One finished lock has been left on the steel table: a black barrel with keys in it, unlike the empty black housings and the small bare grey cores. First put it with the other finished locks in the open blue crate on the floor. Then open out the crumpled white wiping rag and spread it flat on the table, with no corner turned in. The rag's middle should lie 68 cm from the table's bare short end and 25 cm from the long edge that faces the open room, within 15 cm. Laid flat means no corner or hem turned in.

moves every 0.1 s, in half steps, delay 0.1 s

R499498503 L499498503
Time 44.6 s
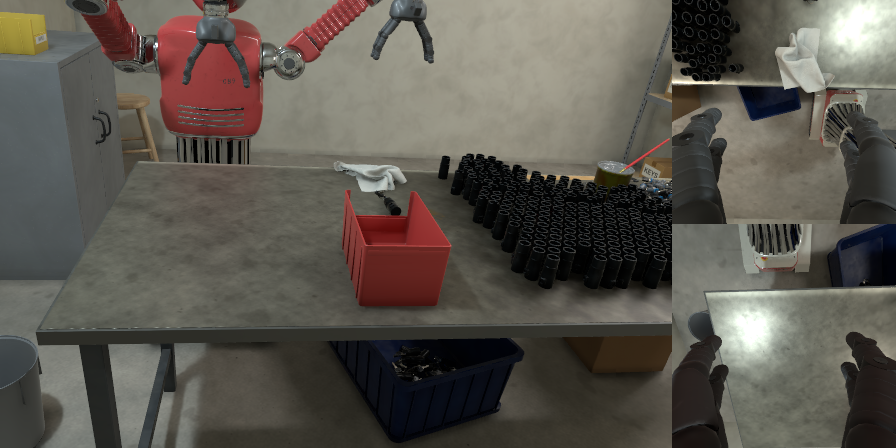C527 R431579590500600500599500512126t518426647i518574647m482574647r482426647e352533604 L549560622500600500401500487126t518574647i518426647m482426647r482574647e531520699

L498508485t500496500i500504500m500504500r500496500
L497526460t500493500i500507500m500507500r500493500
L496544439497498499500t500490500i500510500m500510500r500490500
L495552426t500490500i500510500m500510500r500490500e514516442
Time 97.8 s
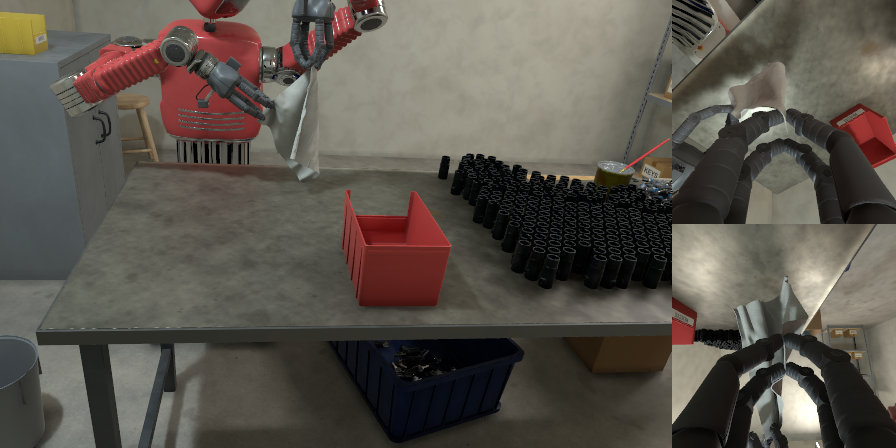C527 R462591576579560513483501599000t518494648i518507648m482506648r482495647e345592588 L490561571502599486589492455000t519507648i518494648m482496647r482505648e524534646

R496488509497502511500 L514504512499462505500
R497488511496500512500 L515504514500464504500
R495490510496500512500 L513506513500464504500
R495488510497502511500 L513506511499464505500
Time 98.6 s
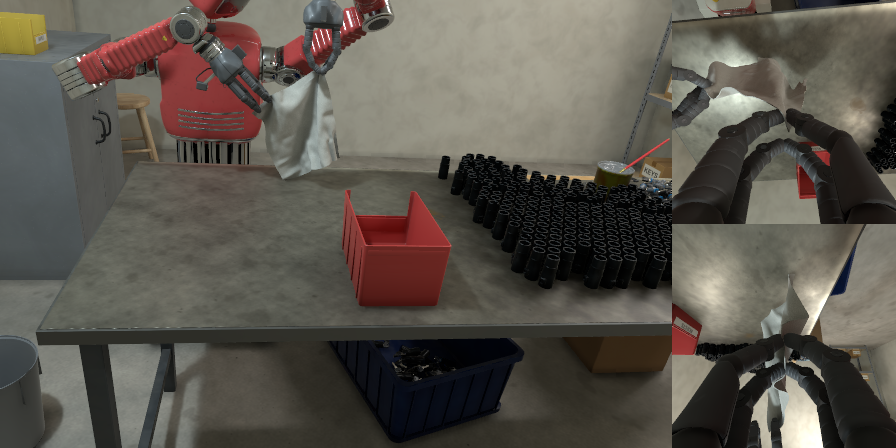C527 R460587579568573509485503599000t518494648i518507648m482506648r482495647e348581588 L496564575502599486599500510000t519507648i518494648m482496647r482505648e530535652

R496490509496502512500 L513506513499464505500
R496490509497502511500 L514506515500464504500
R496488509497502511500 L513504513500464504500
R498488508497500511500 L510506513500464504500
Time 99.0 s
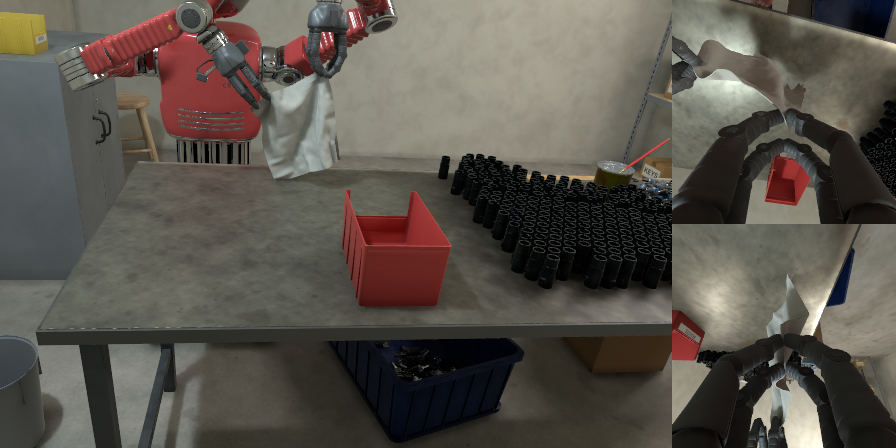C527 R459586580562578506486504599000t518494648i518506648m482506648r482495647e350577588 L499566578502599486594503534000t519507648i518494648m482496647r482505648e532535655

R499488510497500511500 L509506515500464504500
R499488510497502511500 L509506515500464504500
R499486510496502512500 L509508518500464504500
R499488510496500512500 L506508517500464504500
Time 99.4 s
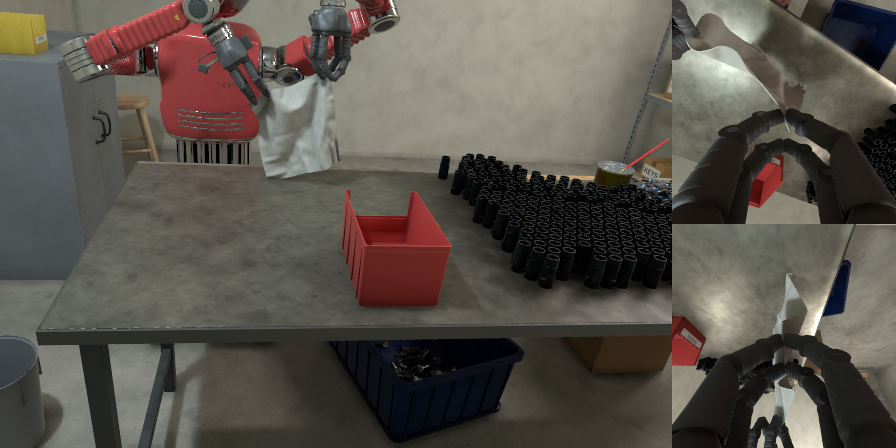C527 R459584582555584503486505599000t518494648i518506647m482506648r482495647e353570589 L501569581502599487579506561000t519507648i518494648m482496647r482505648e534535659

R499488510497500511500 L508506516500464504500
R501488509497502511500i500451456 L508508516500464504500
R501486509497502511500 L509508518500464504500e512510512
R499488510497500511500e510472508 L507508519500464504500
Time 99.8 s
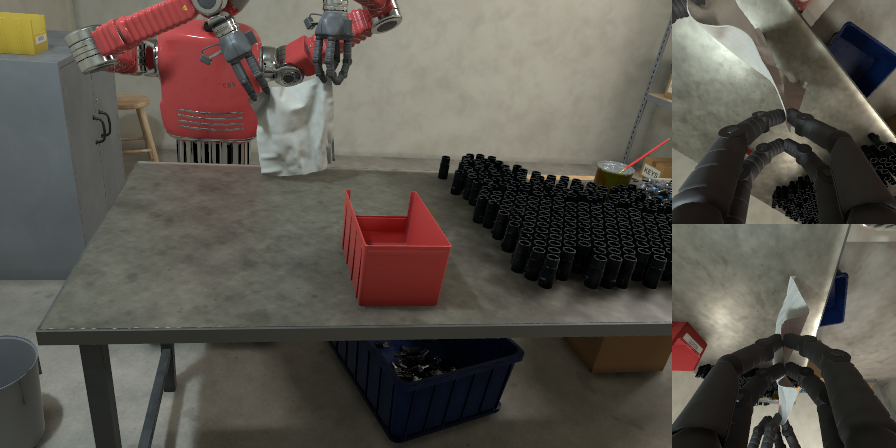C527 R459582584547588501487506599000t518494648i518506647m482506648r482495647e357565590 L503571585502599488558508581000t520507648i518495648m482496647r482505648e536536662

R499488510496500509500e514470508 L506508517500464504500
R499486510496502512500e517476509 L506506517500464504500
R501488509496502512500 L508508516500464504500
R501488509497502511500 L508508516500464504500
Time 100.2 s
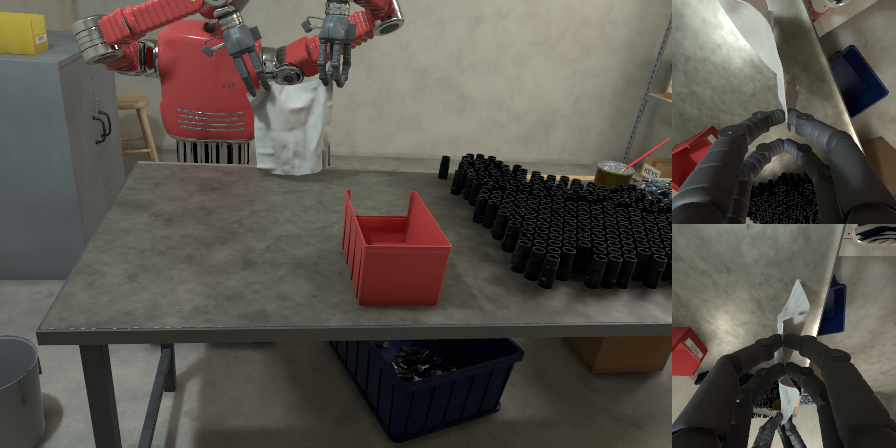C527 R458580585540592498487508599000t518494648i518506647m482506648r482495647e361560592 L505574588502599489533510594000t520507648i518495648m482496647r482505648e538538665

R499488510497502511500 L507508519500464504500
R499488510497500511500 L507508519500464504500
R500490516497500511500 L507510524500464504500
R499494538496502512500 L508514544500464504500
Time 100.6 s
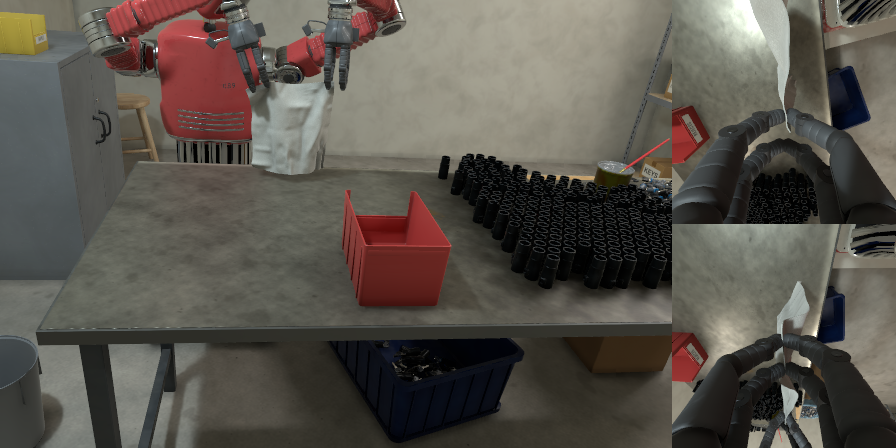C527 R458578587532595496487508599000t518493648i518506647m482506648r482495647e365556595 L506576592502599490506510599000t520507648i518495648m482496647r482505648e540539669

R499502561496502509500 L506518569500468504500
R502510585497500507500 L506522592502478503500
R502516599e503488505 L503524601501488502500
R500520605 L502524604e541570560
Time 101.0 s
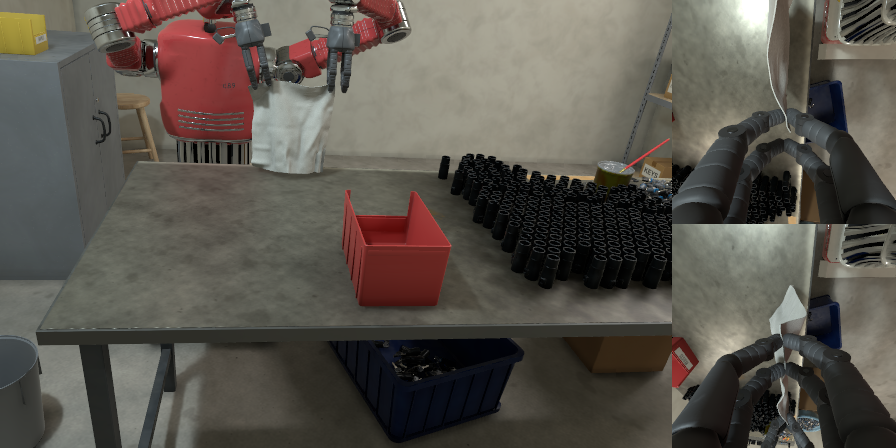C527 R458581604527596494487510599000t518494648i518506647m482506648r482495647e366553596 L507582610501599490488510599000t520507648i518495648m482496647r482505648e548547683

R499526606 L501528607e536582553
R501550583 L501550583
R501572556 L499570557
R499572529i500451457 L500570531
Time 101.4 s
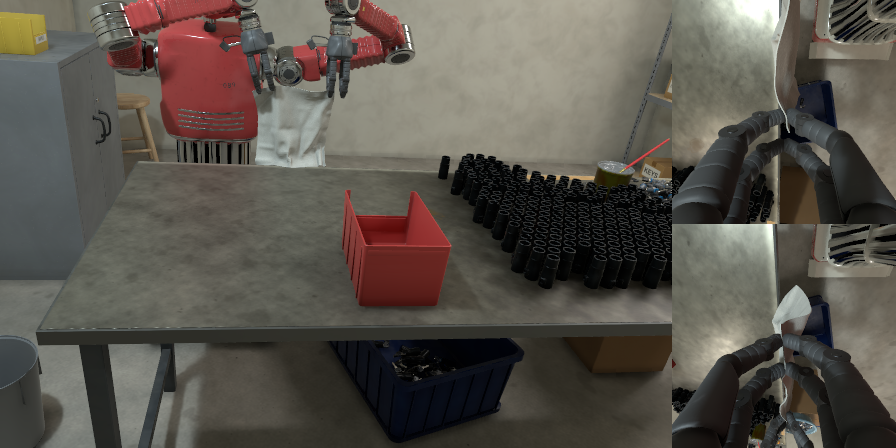C527 R458592622527596493488510599000t518493648i518506647m482506648r482495647e369555596 L507593628501599490488511599000t520507648i518495648m482496647r482505648e555566692

R500558512 L500558512
R499532503 L499532503
R498508501
hold
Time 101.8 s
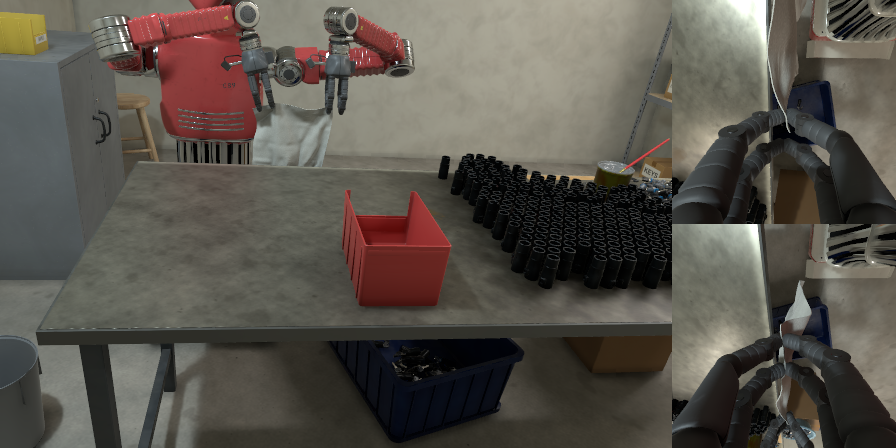C527 R458600624527596494487510599000t518493648i518506647m482506648r482495647e369560594 L507601630501600490488510599000t520507648i518495648m482496647r482505648e556572694

hold
L500498500
hold
hold
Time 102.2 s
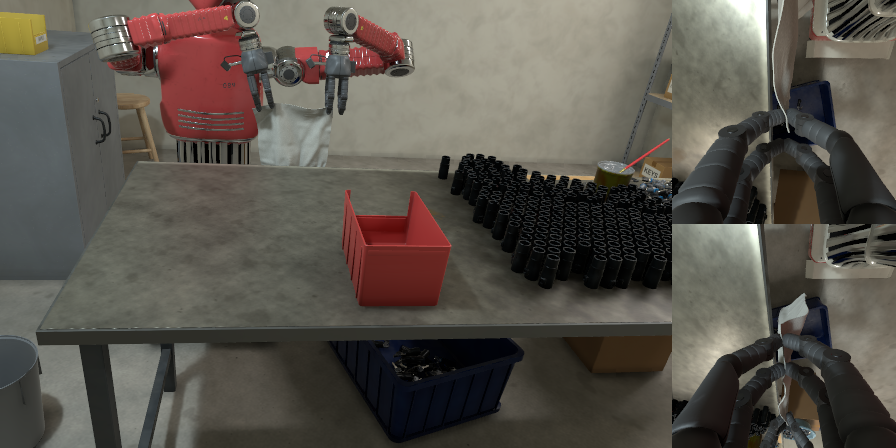C527 R458600624527596494487510599000t518493648i518506647m482506648r482495647e369560594 L507601629501600490488510599000t520507648i518495648m482496647r482505648e556572694

hold
hold
L499498503
hold
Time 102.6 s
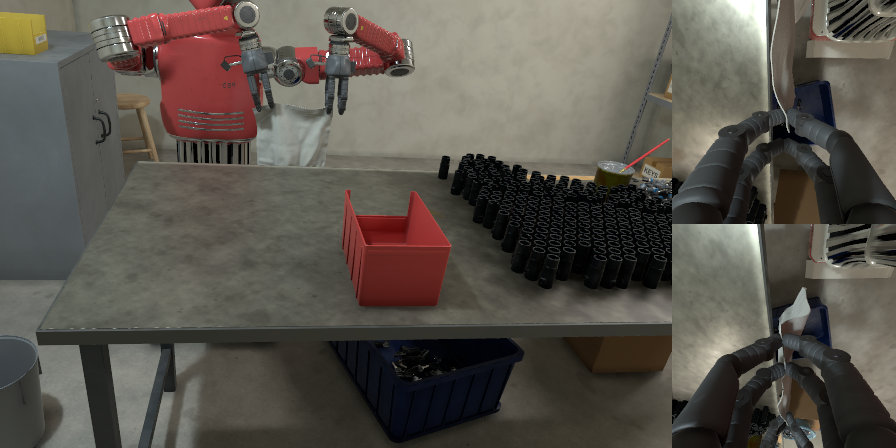C527 R458600624527596494487510599000t518493648i518506647m482507648r482495647e369560594 L507601630501600490488510599000t520507648i518495648m482496647r482505648e556572694

hold
hold
hold
hold
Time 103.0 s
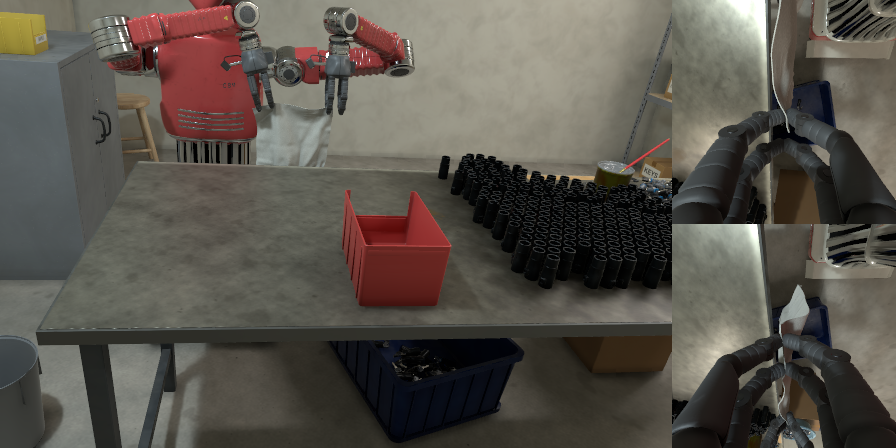C527 R458600624527596494487510599000t518493648i518506647m482507648r482495647e369560594 L507601630501600490488510599000t520507648i518495648m482496647r482505648e556572694

hold
hold
hold
hold
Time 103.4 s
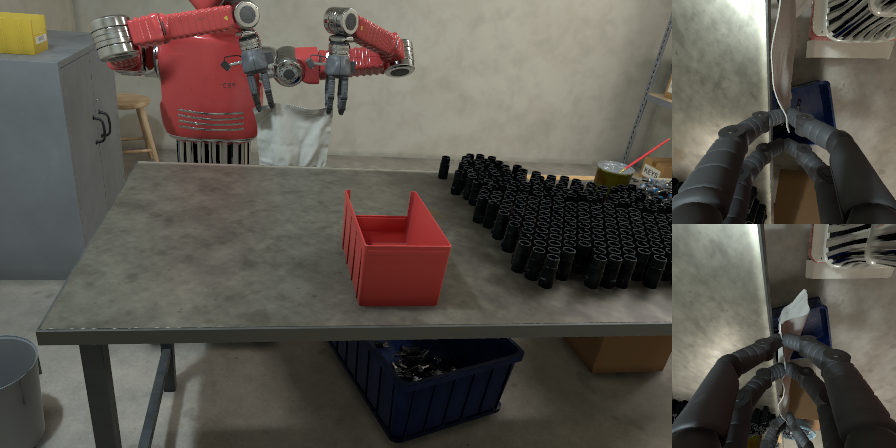C527 R458600624527596494487510599000t518493648i518506647m482507648r482495647e369560594 L507601630501600490488510599000t520507648i518495648m482496647r482505648e556572694

hold
hold
hold
hold
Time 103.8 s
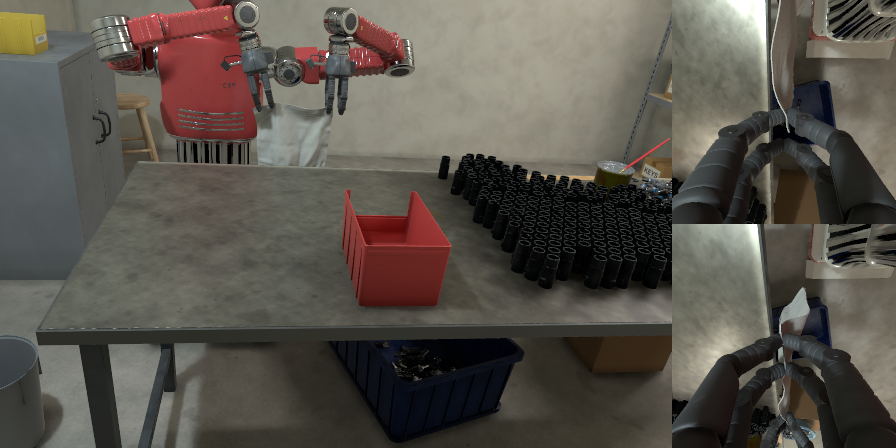C527 R458600624527596494487510599000t518493648i518506647m482507648r482495647e369560594 L507601630501600490488510599000t520507648i518495648m482496647r482505648e556572694

hold
hold
hold
hold
